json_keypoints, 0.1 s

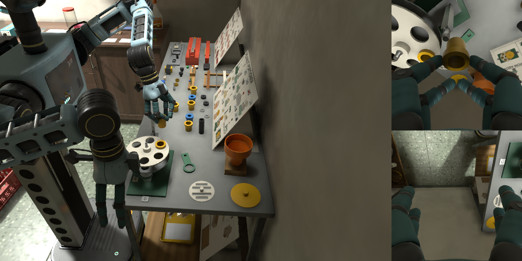R 404 -401 1147, 0 0 -100, 0 100 0, 112, tips 19 -66 131, 19 66 131, -19 66 131, -19 -66 131. L 433 -5 1069, 30 -17 -94, 53 85 1, 32, tips 19 23 131, 19 -25 131, -19 -9 127, -19 9 127. Base. Camera 588 -749 1631, -5 77 -64, 100 6 0
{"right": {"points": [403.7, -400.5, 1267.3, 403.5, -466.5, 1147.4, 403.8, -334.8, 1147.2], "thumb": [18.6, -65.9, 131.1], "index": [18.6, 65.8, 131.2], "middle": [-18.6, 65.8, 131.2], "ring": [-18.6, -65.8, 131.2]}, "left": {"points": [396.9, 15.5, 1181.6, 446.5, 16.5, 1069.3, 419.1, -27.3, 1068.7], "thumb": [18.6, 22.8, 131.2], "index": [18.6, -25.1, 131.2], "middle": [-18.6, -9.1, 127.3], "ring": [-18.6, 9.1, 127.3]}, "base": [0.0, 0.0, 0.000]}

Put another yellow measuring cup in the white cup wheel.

{"right": {"points": [403.7, -401.1, 1267.2, 403.5, -466.9, 1147.1, 403.9, -335.2, 1147.2], "thumb": [18.6, -65.8, 131.2], "index": [18.6, 65.7, 131.2], "middle": [-18.6, 65.7, 131.2], "ring": [-18.6, -65.7, 131.2]}, "left": {"points": [363.6, -35.3, 1176.9, 408.7, -34.7, 1064.2, 393.7, -68.5, 1064.1], "thumb": [18.6, 12.1, 128.3], "index": [18.6, -8.3, 126.3], "middle": [-18.6, -9.0, 127.4], "ring": [-18.6, 9.0, 127.3]}}
